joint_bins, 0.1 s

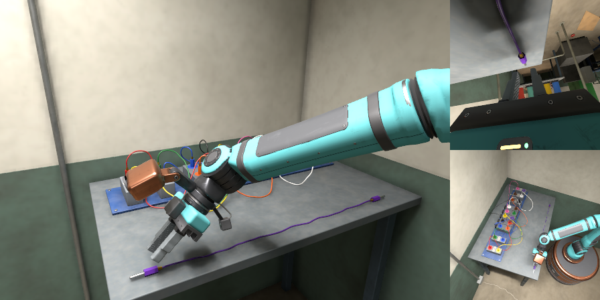R joints -25 -5 122 55 52 -93, 529 379 53, 3 73 -68, -100 5 1, 24. Base. Camera 8 513 452, 82 -47 -32, -50 -87 0

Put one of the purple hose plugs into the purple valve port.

127 130 129 130 126 125 56 128 128 128
